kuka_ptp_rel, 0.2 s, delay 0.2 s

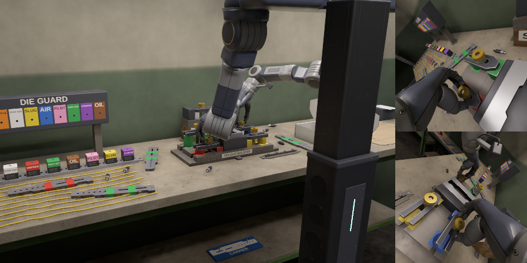R joints 21 58 -61 42 86 -82 -91, 560 -119 114, 0 0 -100, -18 98 0, 37, tips 15 21 124, 24 73 125, 6 73 126, -10 40 66, -21 39 60. L joints -1 22 -43 84 -22 -109 98, 455 106 94, 0 1 -100, -46 -89 -1, 38, tips 15 -21 125, 24 -74 126, 7 -73 125, -10 -40 66, -21 -39 60. Torso joints 743. Base. Camera -778 804 518, 85 -45 -27, -46 -89 1

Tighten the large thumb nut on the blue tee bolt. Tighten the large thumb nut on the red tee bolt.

R: PTP_REL {A1 0.04, A2 -0.02, A3 0.00, A4 0.08, A5 -0.02, A6 -0.01, A7 0.03}
L: GRIP(38.4)
